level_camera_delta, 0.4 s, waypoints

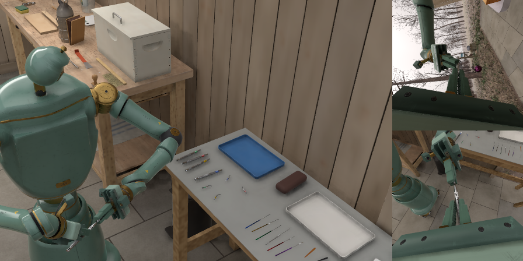R -323 1050 959, 40 73 55, 89 -18 -42, 9. L -291 1067 1031, -43 -9 -90, 33 91 -25, 4. Camera 1291, 1 57 82, 100 -2 0

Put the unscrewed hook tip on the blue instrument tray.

R500500500500500500491 L499495500545509594496
